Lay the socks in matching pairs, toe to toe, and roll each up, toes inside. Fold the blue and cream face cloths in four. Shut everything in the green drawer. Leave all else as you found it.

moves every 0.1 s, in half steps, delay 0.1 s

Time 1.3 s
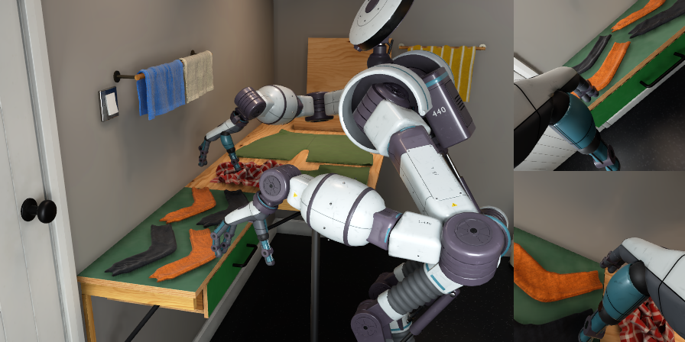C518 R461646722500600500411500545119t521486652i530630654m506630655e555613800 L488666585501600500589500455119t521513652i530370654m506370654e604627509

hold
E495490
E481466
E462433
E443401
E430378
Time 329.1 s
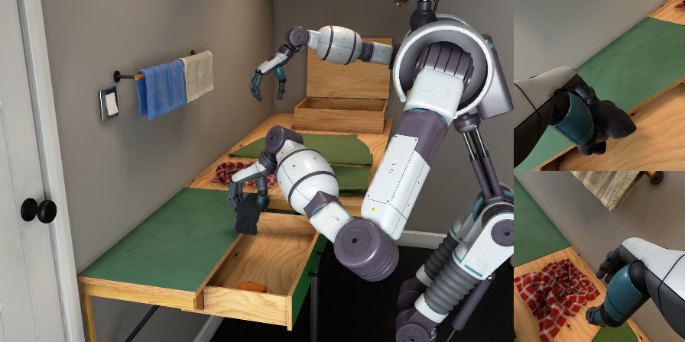C518 R506600800500600500401500484061t521517653i530598654m506598654e642569815 L491659644500600500595500468017t521464653i530426655m505426655e560640532

L537518467
L537526467498500500500
L535536470
L532544472
L523548478
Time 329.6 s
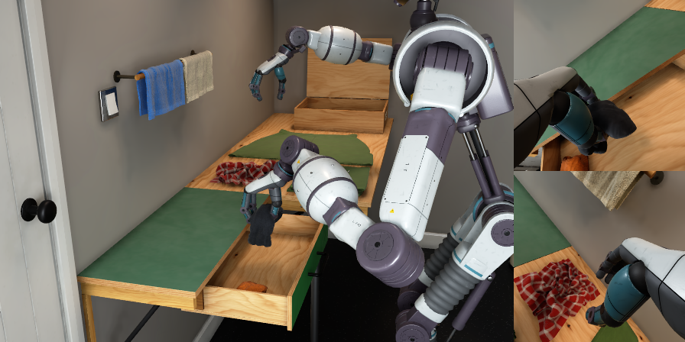C518 R506600800500600500401500484061t521517653i530598654m506598654e642569815 L501666635500600500595500468017t521464653i530426655m505426655e571638522

L511550484
L505550491e520496486
L503548493
L501540496
L502530498
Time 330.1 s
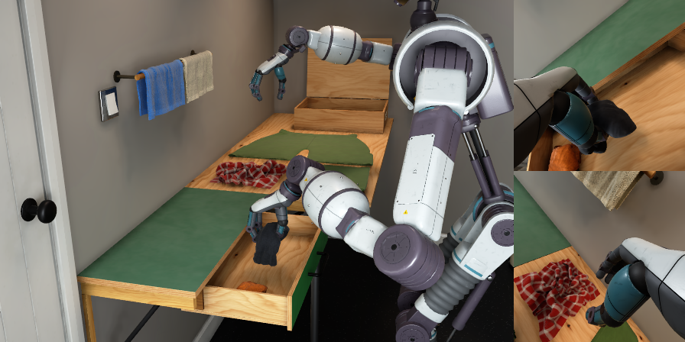C518 R506600800500600500401500484061t521517653i530598654m506598654e642569815 L504678632500600500595500468017t521464653i530426655m505426655e577637518

L500516500
hold
hold
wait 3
L500504500
L500512498
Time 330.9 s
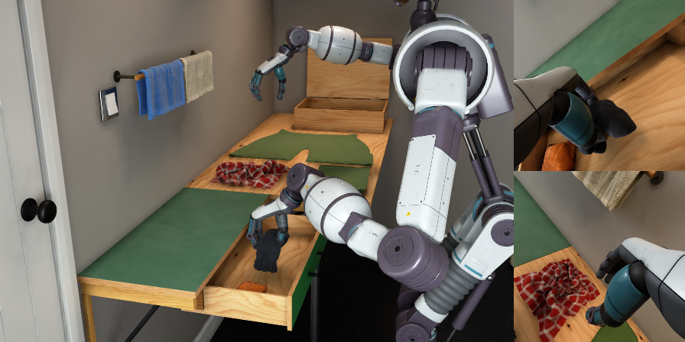C518 R506600800500600500401500484061t521517653i530598654m506598654e642569815 L504682632500600500595500468017t521464653i530426655m505426655e578638518

L500520498500502500500
L500524498
L499526496
L499526494
L496524489
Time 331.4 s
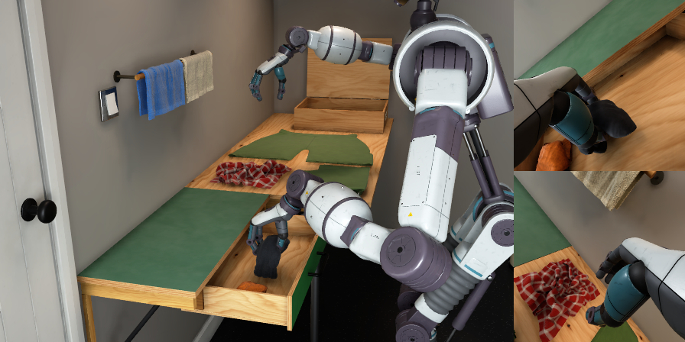C518 R506600800500600500401500484061t521517653i530598654m506598654e642569815 L504688631500600500595500468017t521464653i530426655m505426655e580638518

L495524483
L494520479
L494518477
L494516475
L493516473
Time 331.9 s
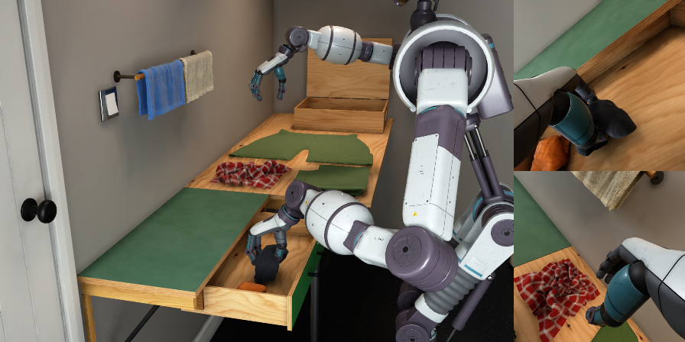C518 R506600800500600500401500484061t521517653i530598654m506598654e642569815 L503694626500600500595500468017t521464653i530426655m505426655e582636515

L492512475e500480478
L492510475
L492510475
L494512477
L495508481
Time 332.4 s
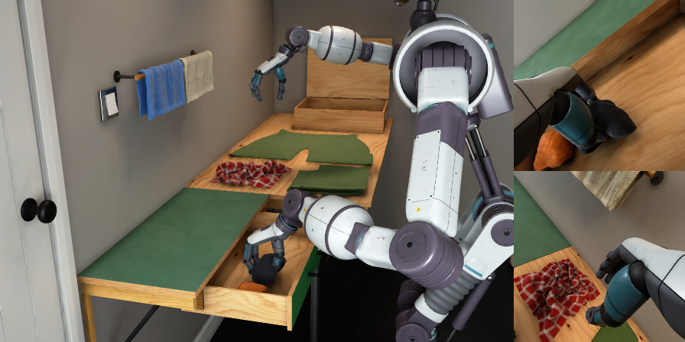C518 R506600800500600500401500484061t521517653i530598654m506598654e642569815 L500698619500600500595500468017t521464653i530426655m505426655e583631510

L498506486
L499502494
hold
hold
L500502500
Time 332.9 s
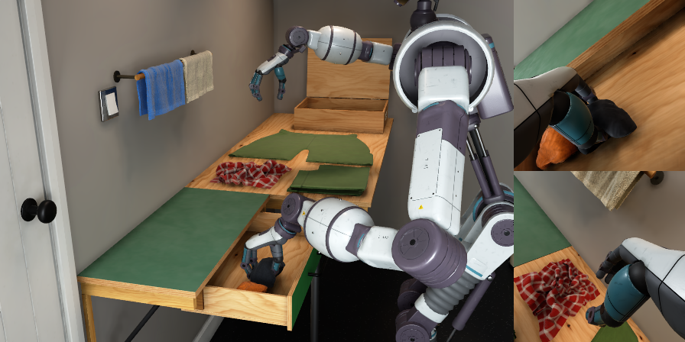C518 R506600800500600500401500484061t521517653i530598654m506598654e642569815 L500699616500600500595500468017t521464653i530426655m505426655e583630509

L500504500
L500506498
L500508498
L500508498502500500500
L500508498
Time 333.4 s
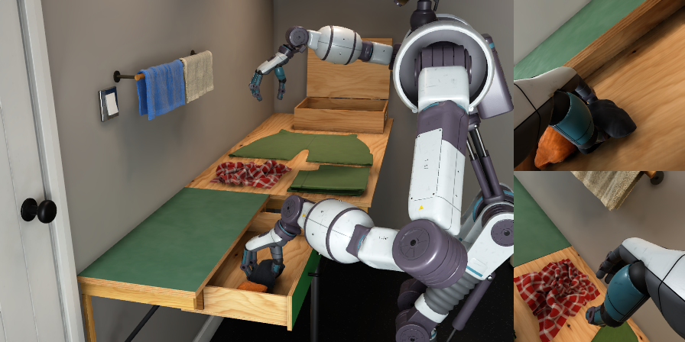C518 R506600800500600500401500484061t521517653i530598654m506598654e642569815 L500700616500600500595500468017t521464653i530426655m505426655e584630509

hold
L500500500
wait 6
Lt500507501i500492501m500492501
Lt500521501i500475502m500482501
Lt500531500i500466500m500469500
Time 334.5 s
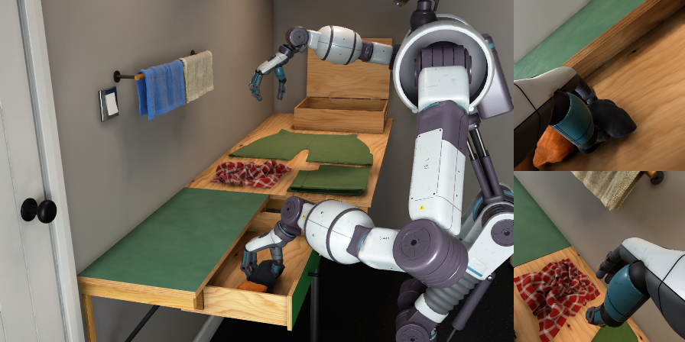C518 R506600800500600500401500484061t521517653i530598654m506598654e642569815 L500700616500600501595500468019t521464653i530425655m505425655e584630509

Lt500530499i500471499m501473500
Lt500518499i500482498m501474498
Lt500507499m501478497
Lt500501500m500483497
Lm500497500
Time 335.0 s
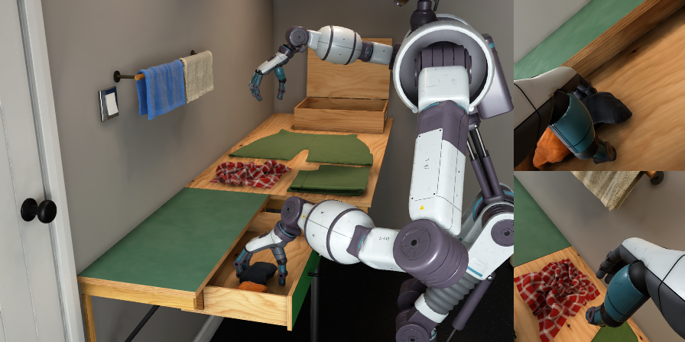C518 R506600800500600500401500484061t521517653i530598654m506598654e642569815 L500701616500600501595500468091t521498653i530387655m506385654e584630509

Lm499506501
Lm500508502
Lm500505501
hold
hold
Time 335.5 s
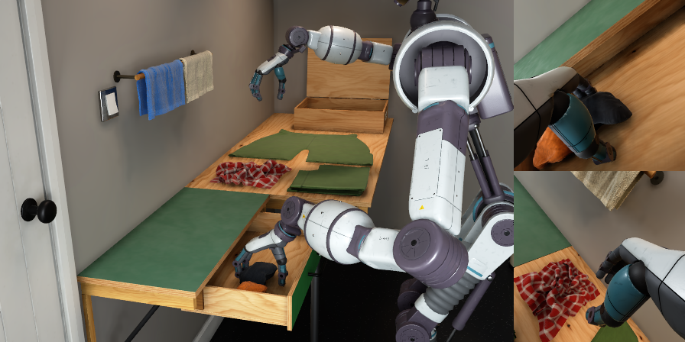C518 R506600800500600500401500484061t521517653i530598654m506598654e642569815 L500701616500600501595500468091t521498653i530387654m506386654e584630509

Lm500501500
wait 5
L500492500
L500484500
L500474500
L500466500
L500454500
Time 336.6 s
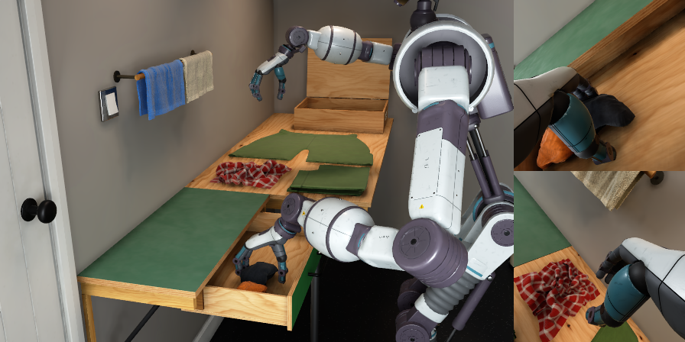C518 R506600800500600500401500484061t521517653i530598654m506598654e642569815 L500697616500600501595500468091t521498653i530387654m506387654e583629508

L500446500
L500440500
L500438502
L498436498
L495436497e476474488
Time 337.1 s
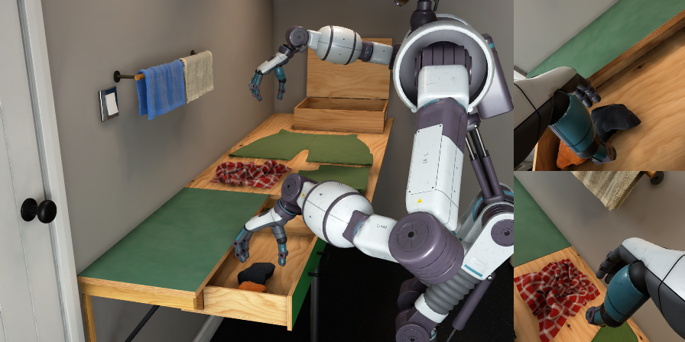C518 R506600800500600500401500484061t521517653i530598654m506598654e642569815 L500681616500600501595500468091t521498653i530387654m506387654e579623504

L493438497e474472488
L491442493
L486446490501502504500
L482450489501502508500
L473452484503502508500
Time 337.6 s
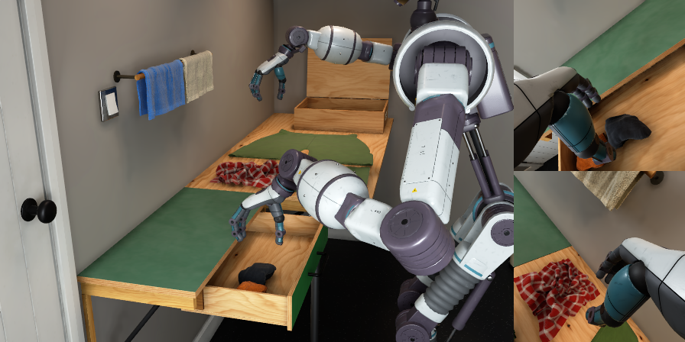C518 R506600800500600500401500484061t521517653i530598654m506598654e642569815 L497665614498600501594502467091t521498653i530387654m506387654e574616500

L464454480503504508500
L457458473502504510500
L455464473502502510500
L471478483
L489494494
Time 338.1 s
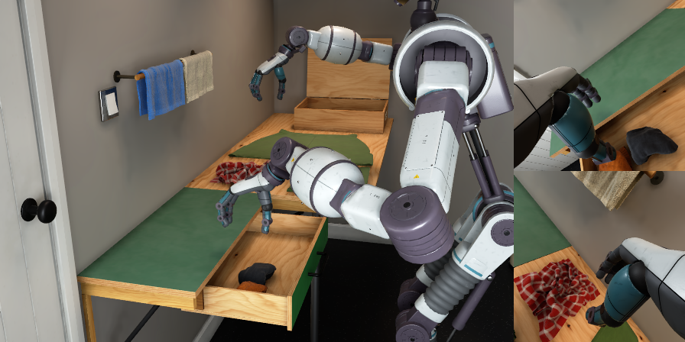C518 R506600800500600500401500484061t521517653i530598654m506598654e642569815 L486654608490599503593510465091t521498653i530387654m506387654e572607495

hold
hold
hold
E500498
E497484
E491464
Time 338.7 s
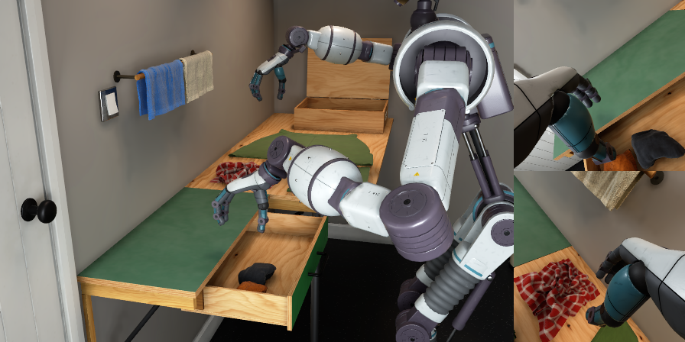C518 R506600800500600500401500484061t521517653i530598654m506598654e642569815 L486653608490599503593510465091t521498653i530387654m506387654e572607496

E488450
E489456
hold
hold
hold
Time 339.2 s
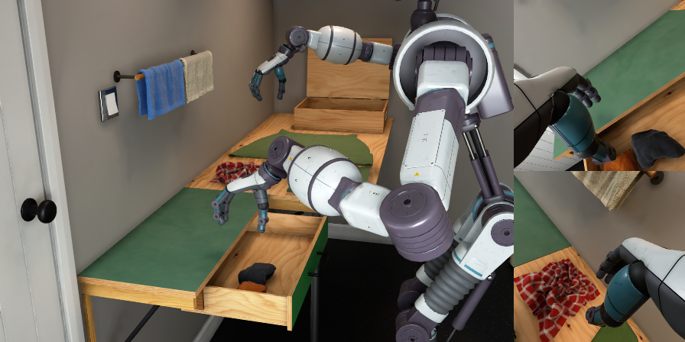C518 R506600800500600500401500484061t521517653i530598654m506598654e642569815 L486653608490599503593510465091t521498653i530387654m506387654e572607496

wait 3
R500498498 L500498500i500501500
R497494486500502502500t500504500i500496500m500497500 L495486503502502502500t500496500i500505500m500504500
R494488473499502504500i500498500m500499500 L489472507t500492500i500508500m500507500
R490478453499504506500t501515498i500491499m500496499 L482454510501500504500t500490500i500510500m500510500
R484472438500506508500t500502500i500499500m500498500 L474440514501500506500t500489500i500511500m500511500
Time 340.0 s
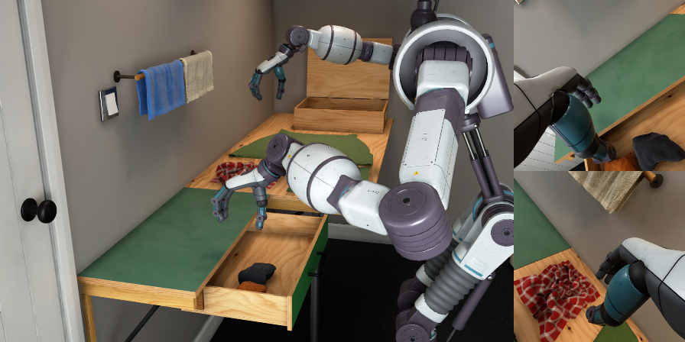C518 R505598795498600500401498485055t521520653i530595654m506596654e641569815 L484649609489599504593512464080t521493653i530393654m506392654e570606496

R480468431498506511500t500508499i500495500m500497500 L471430517503502505500t500489500i500511500m500511500e465492510
R480464427498506511500t499495501i500503501m500500501 L469426519503502505500t500490500i500505500m500505500e461492511
R478464427498506511500 L470424521504502507500t500498500i500505500m500505500
R476464428499506513500 L470424523504502507500t500498500
R476464430499506513500 L470424521504502507500i500502500m500501500
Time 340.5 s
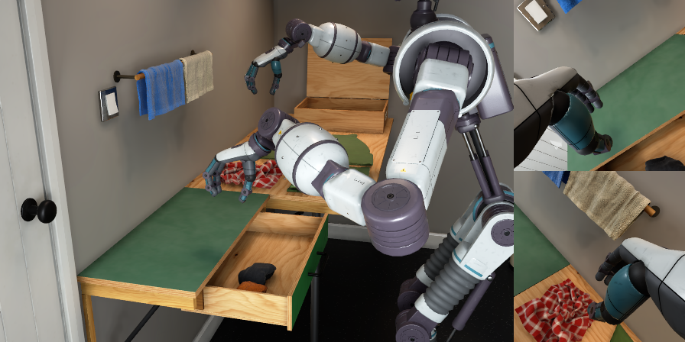C518 R499588776488599499401488491051t521523653i530594655m506595654e633574814 L476629614483598507591518463056t521481653i530405654m506404654e560606501

R474464430498506511500 L468424522504502507500t501487498i500508499m500504499
R470462431498506511500 L470426523504502507500t500499500i501500500m500501500
R468464431500506510500 L468428523504502507500t500494500i500504500m500503500
R466462432500506510500 L469426525504502507500t499505501i500496501m500499501
R466460432500506510500e424512482 L471426525504502507500
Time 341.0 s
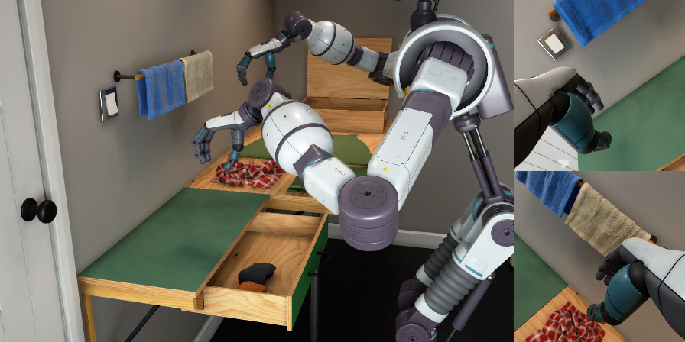C518 R492579759479598499402479497052t521522653i530594655m506595654e620579811 L468611620477597510589525462047t522475653i530408654m506406654e550606507

R466458432500506510500e421508479 L473424526503502505500i500497500
R464458432500506510500e418508473 L473422526503502505500
R462456433500506510500 L474422528504500507500
R463460435500506510500 L476424530504500507500
R463460435500506510500 L474424530504502507500
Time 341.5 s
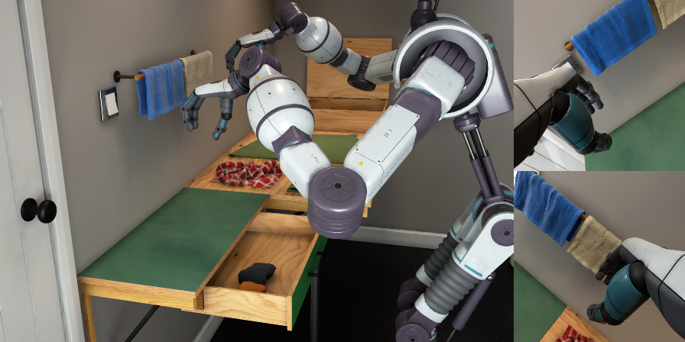C518 R481566739469595501405469503052t521522653i530594655m506595654e593582803 L459588629471595513587532462052t521478653i530406655m506406655e532604520

R463458435500506510500 L474424530504502507500
R461460435500506510500 L474426532504502507500
R461462437502508510500 L471428533504502507500
R462464439502508510500 L468432532504502507500
R460466439500506510500e431484458 L466436532504502507500
